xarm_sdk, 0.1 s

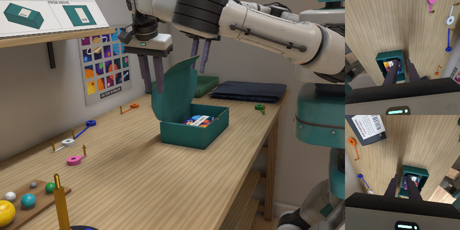R 524 -175 1001, 9 31 -95, -100 2 -9, 30. L 531 155 999, 8 -31 -95, 100 1 8, 30. Base. Camera 65 983 1216, 42 -85 -31, -90 -43 -4
right.set_servo_cartesian([524.2, -174.5, 1000.7, -174.8, 17.9, -89.5])
right.set_gripper_position(198)
left.set_servo_cartesian([531.0, 154.7, 999.5, 175.1, 18.2, 88.7])
left.set_gripper_position(198)
base.move(0.0, 0.0, 0.0)

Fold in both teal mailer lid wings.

right.set_servo_cartesian([524.9, -172.4, 993.7, -174.4, 18.1, -89.6])
left.set_servo_cartesian([531.2, 153.0, 993.2, 175.0, 18.3, 88.6])
base.move(-0.1, -0.1, 0.0)
